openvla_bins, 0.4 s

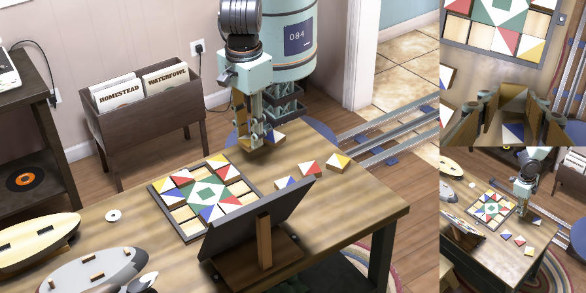R 78 -31 1440, 9 79 61, -59 -45 67, 47. Camera 944, -9 -79 -61

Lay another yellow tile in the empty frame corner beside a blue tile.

96 159 85 129 134 132 59
